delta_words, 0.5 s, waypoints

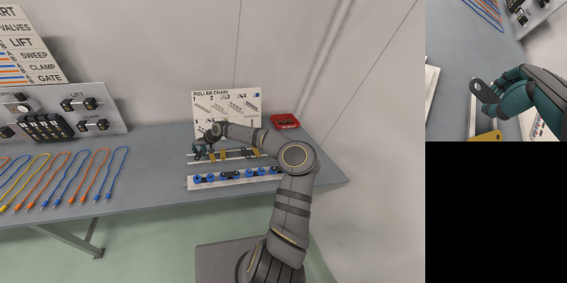R -64 583 535, 0 100 0, -90 0 44, 24, tips 13 20 104, 18 57 105, 3 57 105. Base. Head -8 43. Camera 669, 0 68 73, 100 0 0

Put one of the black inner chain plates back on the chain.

R left 1 down 4 near 64 cw 43 close 14t500512497i499493498m500495498 B500500500
